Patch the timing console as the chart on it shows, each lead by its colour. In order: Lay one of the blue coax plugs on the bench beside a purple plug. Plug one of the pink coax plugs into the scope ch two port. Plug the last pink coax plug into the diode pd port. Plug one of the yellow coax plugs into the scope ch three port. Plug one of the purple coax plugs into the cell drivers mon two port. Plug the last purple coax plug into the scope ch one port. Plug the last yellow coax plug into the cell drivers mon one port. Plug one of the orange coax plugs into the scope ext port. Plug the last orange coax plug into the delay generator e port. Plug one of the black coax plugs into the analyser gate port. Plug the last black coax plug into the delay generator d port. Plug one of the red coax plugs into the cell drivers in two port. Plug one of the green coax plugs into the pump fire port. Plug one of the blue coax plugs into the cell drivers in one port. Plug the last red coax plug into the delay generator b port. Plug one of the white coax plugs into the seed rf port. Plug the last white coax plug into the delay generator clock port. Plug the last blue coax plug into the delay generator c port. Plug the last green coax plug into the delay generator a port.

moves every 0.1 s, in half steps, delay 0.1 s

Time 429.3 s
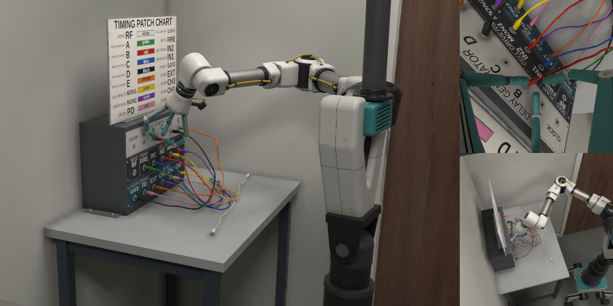C515 R447613701459586529490527404027t500480668i517509667m482509668e564556708

R553448461473512485500t500502500m503500500
R559466448473498482500t500501500i499500500
R562498429479476482500
R561530415486458483500e525506508
R556554408493444483500e522516508
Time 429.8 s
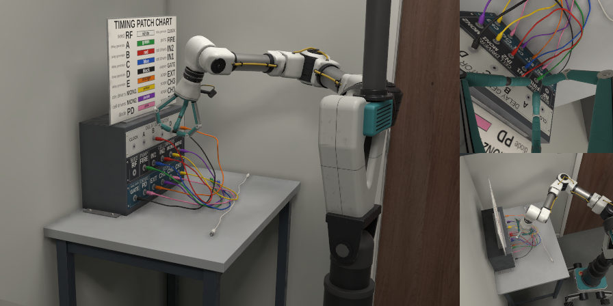C515 R459608690469594514492512401024t500482667i516509667m484509668e567551709

R550564406496436483500e515522507
R546568405498434485500e505522504
R546568405499434483500e496526502
R549566405500434484500e489522498
R550568403502432486500
